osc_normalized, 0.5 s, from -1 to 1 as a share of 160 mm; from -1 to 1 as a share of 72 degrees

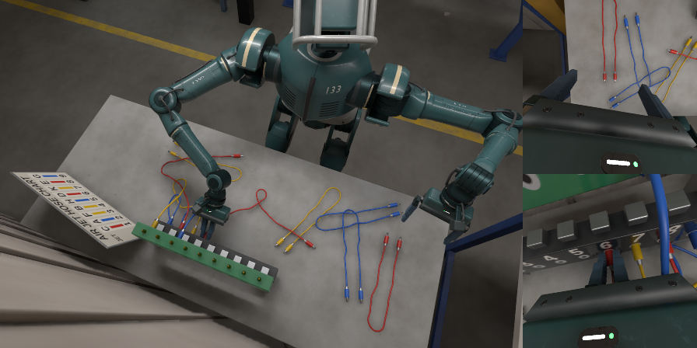R 590 -184 857, 72 -2 -70, -1 -100 1, 12. L 376 427 1038, 35 -5 -93, -19 -98 -1, 110. Base. Camera 744 116 1935, -36 -18 -91, -37 93 -3

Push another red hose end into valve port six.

[-0.008, 0.002, 0.006, -0.002, 0.003, -0.002, 0.48, 0.000, 0.000, 0.000, 0.000, 0.000, 0.000, -1.00, 0.000, 0.000, 0.000]
